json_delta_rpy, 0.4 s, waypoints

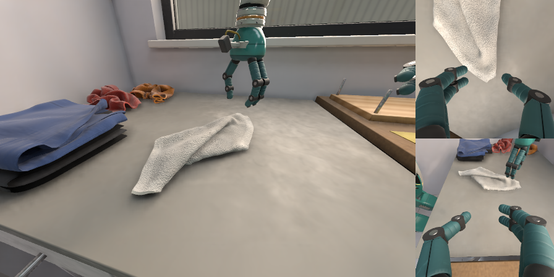R 444 -218 943, 0 82 -57, 100 1 1, 50, tips 0 -34 146, 12 33 147, -12 33 146. L 580 31 877, 0 1 -100, 64 77 0, 60, tips 0 40 145, 12 -38 147, -12 -38 146. Base. Head 14 32. Camera 189 22 978, 83 21 -52, 25 -97 0

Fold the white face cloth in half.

{"right": {"position": {"x": -0.2, "y": 0.0, "z": -0.8}, "rotation": {"roll": 0.0, "pitch": 0.1, "yaw": 0.0}, "thumb": {"thumb_x": 0.0, "thumb_y": -0.3, "thumb_z": 0.1}, "index": {"index_x": 0.0, "index_y": 0.4, "index_z": 0.1}, "middle": {"middle_x": 0.0, "middle_y": 0.1, "middle_z": -0.1}}, "left": {"position": {"x": -5.7, "y": -10.1, "z": -4.4}, "rotation": {"roll": -0.1, "pitch": 0.3, "yaw": -26.7}, "thumb": {"thumb_x": 0.0, "thumb_y": -0.2, "thumb_z": 0.0}, "index": {"index_x": 0.0, "index_y": 0.4, "index_z": 0.0}, "middle": {"middle_x": 0.0, "middle_y": -0.1, "middle_z": -0.1}}, "head": {"pan": 0.1, "tilt": -0.1}}
